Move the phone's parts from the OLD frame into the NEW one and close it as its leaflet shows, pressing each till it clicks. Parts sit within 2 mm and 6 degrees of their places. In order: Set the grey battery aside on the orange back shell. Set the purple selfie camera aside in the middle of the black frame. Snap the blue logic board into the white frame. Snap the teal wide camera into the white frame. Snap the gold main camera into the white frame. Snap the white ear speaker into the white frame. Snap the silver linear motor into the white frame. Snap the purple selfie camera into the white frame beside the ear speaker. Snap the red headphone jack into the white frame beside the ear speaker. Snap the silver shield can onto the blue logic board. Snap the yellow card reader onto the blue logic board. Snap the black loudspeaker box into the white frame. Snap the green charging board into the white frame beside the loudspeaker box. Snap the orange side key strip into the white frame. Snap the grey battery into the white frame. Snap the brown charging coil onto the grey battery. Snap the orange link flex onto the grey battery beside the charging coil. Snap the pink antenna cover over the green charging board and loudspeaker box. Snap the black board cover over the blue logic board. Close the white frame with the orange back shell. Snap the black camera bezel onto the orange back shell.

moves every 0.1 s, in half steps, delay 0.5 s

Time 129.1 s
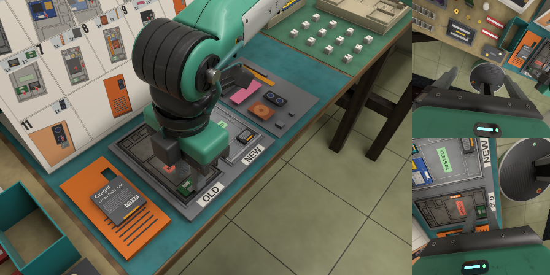C550 R493608317503600498572496431025e553544389 L450559259500600501550499587110e439526169

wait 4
R503500501
hold
hold
hold
R502498499
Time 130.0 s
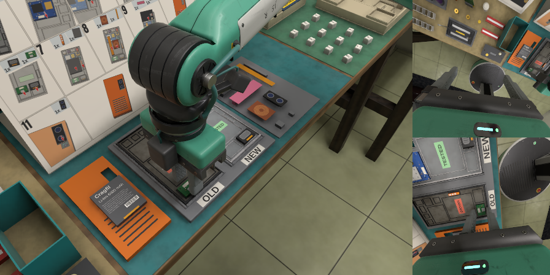C550 R493608317503600497573496431025e551545388 L451559259500600501550499587110e439526169

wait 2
R502502499
R502508499
R502510499
R502508499
R504506499
R504504499
hold
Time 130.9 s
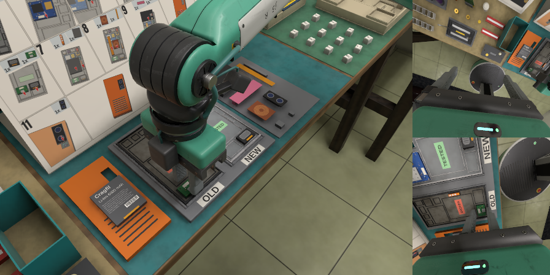C550 R493609317503600497573496431025e552545389 L451559259500600501550499587110e439526169

hold
R502500499500500500497
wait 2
R500500500500500500497
hold
R502500499500500500497
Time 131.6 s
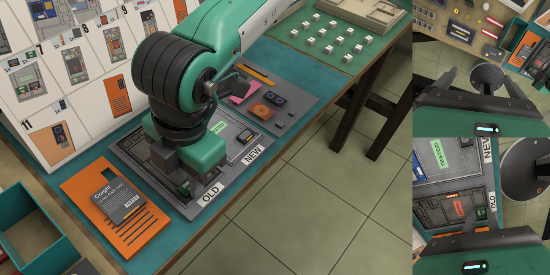C550 R493611317503600497573496431025e552546389 L451559259500600501550499587110e439526169

hold
hold
R502500499500500500496
R502500499500500500508
hold
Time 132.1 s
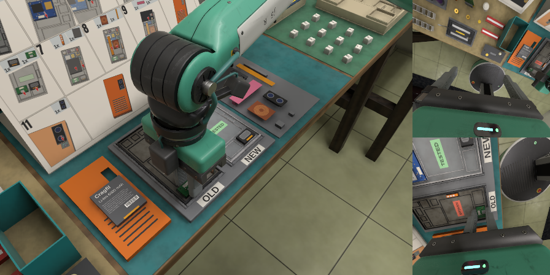C550 R493611317503600497573495431019e552547388 L451559259500600501550499587110e439526169

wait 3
R502494499
R502488499
R502484499
R506484504
R520486523501502502500
R540490541503502503500
R559492560503500503500
R568494570503500503500
R565498565e595492529
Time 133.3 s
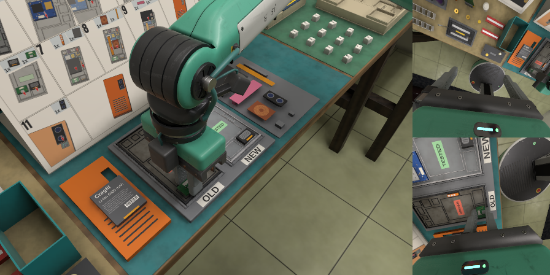C550 R493609317504600497573495431020e552545389 L451559259500600501550499587110e439526169

R551502550503502501500
R529506528
R510506509
hold
R501500497
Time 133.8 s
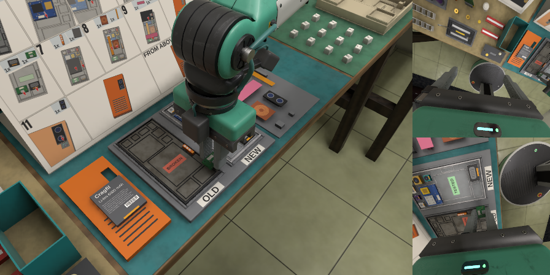C550 R506607331501600499572499431020e574544397 L451559260500600501550499587110e439526169

hold
hold
hold
hold
R499504498501498502500
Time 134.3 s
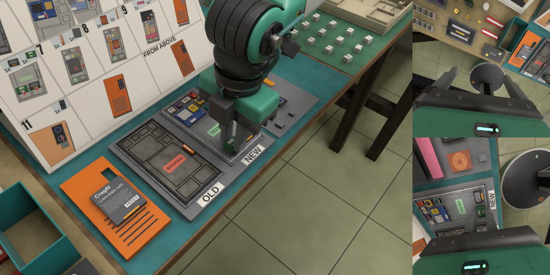C550 R511608336500600500572500430020e580544398 L450559260500600501550499587110e439526169

R499508498
R501508497500498500500
R502506499
R502504499
hold
hold
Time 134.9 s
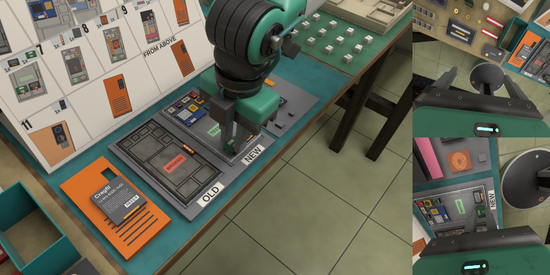C550 R511609336500600500572500431020e579545398 L451559260500600501550499587110e439526169

hold
R502500499500500500514
R502500499500500500504
R502494499500500500497
R501488497
R501488497500500500497
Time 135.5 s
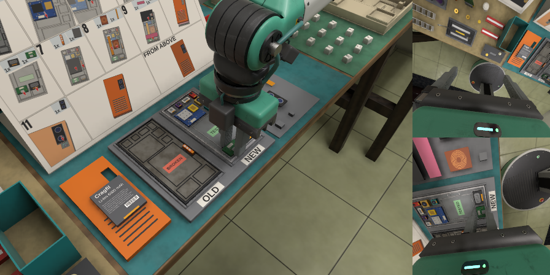C550 R511610336500600500572500431020e579545398 L451559260500600501550499587110e439526169

hold
R500496500
hold
hold
hold
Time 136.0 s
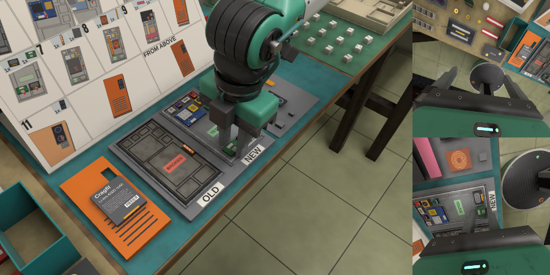C550 R511609336500600500573500431027e579545398 L451559260500600501550499587110e439526169

hold
R502498499500500500476
hold
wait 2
R502502499
R502506499501500502500
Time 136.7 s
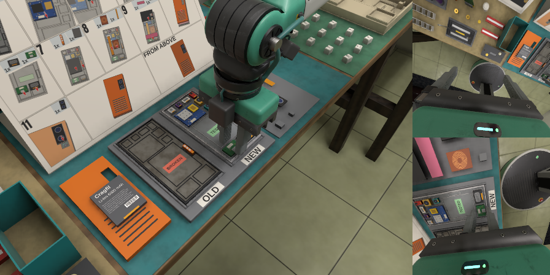C550 R511609336500600500573500431024e579544398 L451559260500600501550499587110e439526169

R502508499
R502508499
R501506497
hold
R501500497
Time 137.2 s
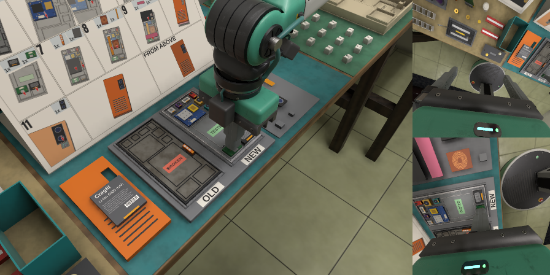C550 R511609336500600500572500431000e580545398 L451559259500600501550499587110e439526169

R502492499
R502482499
R501474497
R501476497
hold
hold
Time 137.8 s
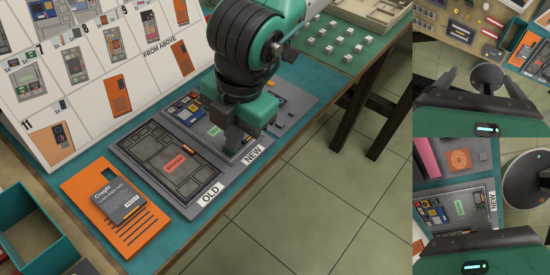C550 R511610336500600500572500431000e580545398 L451559260500600501550499587110e439526169

hold
hold
R480496498500500500528
R457496498
R439498496
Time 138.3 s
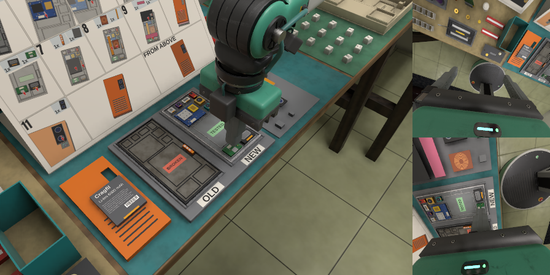C550 R511606336499600500573500431000e580544398 L451559259500600501550499587110e439526169

R433500496e437496484
R437504496500498500500
R450506496501498502500
R473506496
R493504498
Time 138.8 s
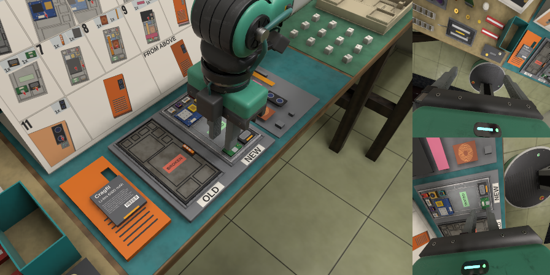C550 R503606336500600500572500431028e573544397 L451559260500600501550499587110e439526169

hold
hold
hold
hold
hold
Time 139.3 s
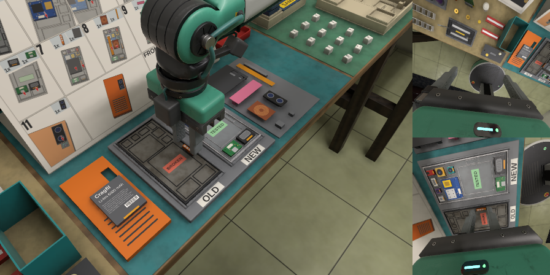C550 R492607335500600500573500432028e564544394 L450559259500600501550499587110e439526169

R503506501500502500500
R503512501499504498500
R503512501
R502508499
R502506499
R501504497
R501502497
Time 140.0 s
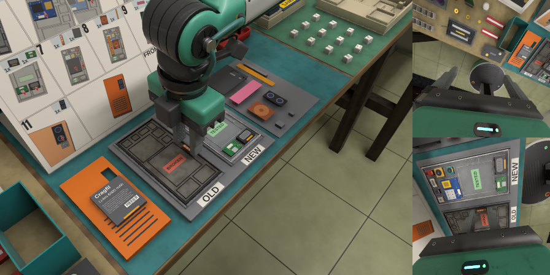C550 R492609335500600500572500431028e564545394 L451559259500600501550499587110e439526169

hold
hold
R502502499500500500497
hold
R502502499500500500497
hold
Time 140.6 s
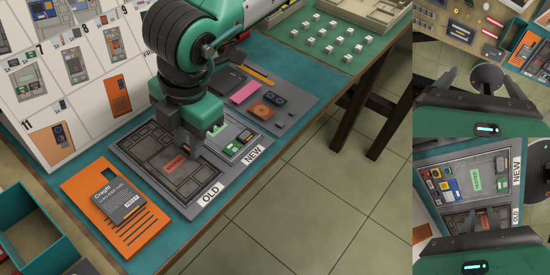C550 R492611335500600500572500430028e564545394 L451559259500600501550499587110e439526169

R502502499500500500497
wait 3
R502496499
R502490499
R502486499
R505484502
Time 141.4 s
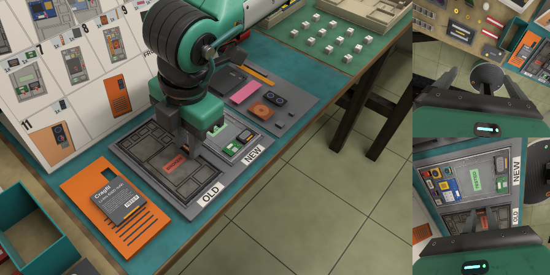C550 R492611335500600500572500431023e564545394 L451559259500600501550499587110e439526169

R522486520
R540488541
R559492560
R568494570e596492522
R565498565
R552502552
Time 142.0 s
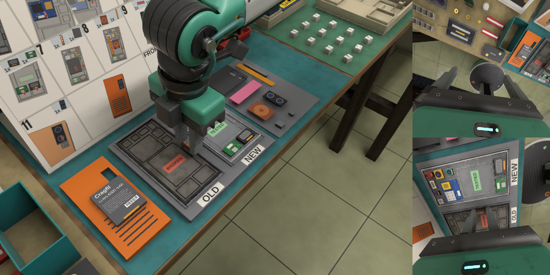C550 R494608337500600500572500431023e567544395 L450559259500600501550499587110e439526169

R529506528
R510506509
hold
hold
hold
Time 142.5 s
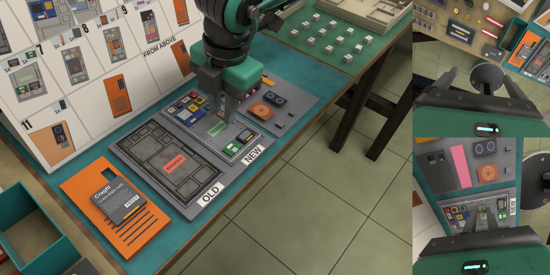C550 R509607353500600500572500431023e590543399 L451559260500600501550499587110e439526169

hold
R501498497
hold
hold
hold
hold
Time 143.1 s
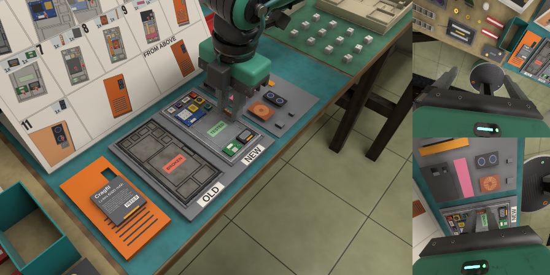C550 R511608355500600500572500430023e592544400 L451559260500600501550499587110e439526169

R501498497
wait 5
R502504499
R502508499
R502508499
R501506497
hold
R500500500
R500500500
hold
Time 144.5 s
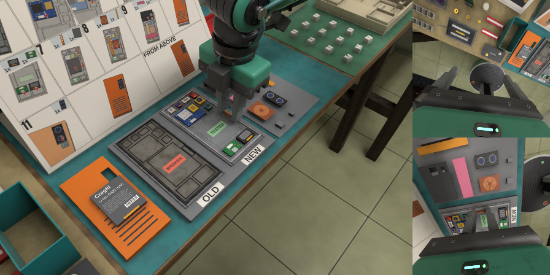C550 R511609355500600500572500431023e591544400 L451559260500600501550499587110e439526169

hold
R501498497500498500504
hold
R502498499500500500500
R502492499
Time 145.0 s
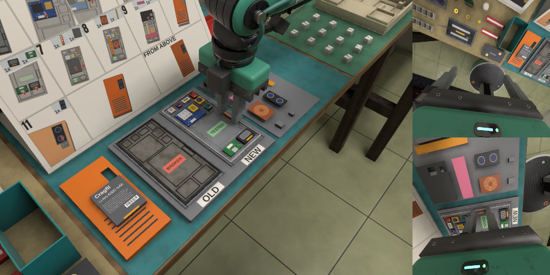C550 R510610355500600500572500431023e591545400 L451559260500600501550499587110e439526169

R502486499
R501488497
hold
hold
hold
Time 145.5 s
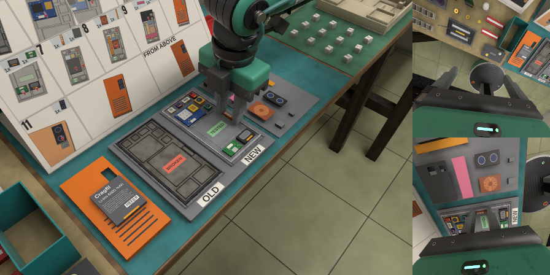C550 R511610355500600500572500431027e591545400 L451559260500600501550499587110e439526169

R502498499500500500473
hold
hold
hold
R499500498
R499504498
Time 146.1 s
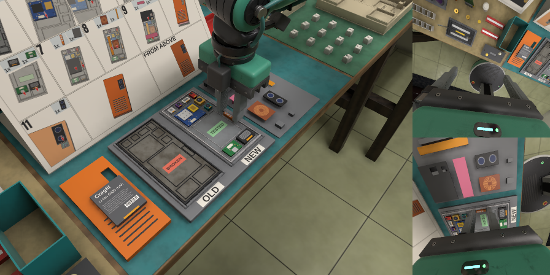C550 R511609354500600500572500431025e591544400 L451559260500600501550499587110e439526169

R501508497
R502510499
R502506499
hold
R502500499
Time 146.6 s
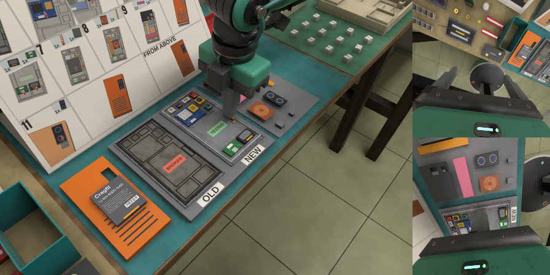C550 R510609354500600500572500431000e591544400 L451559260500600501550499587110e439526169

R502492499
R502482499
R501474497
R501478497
R501488497
hold
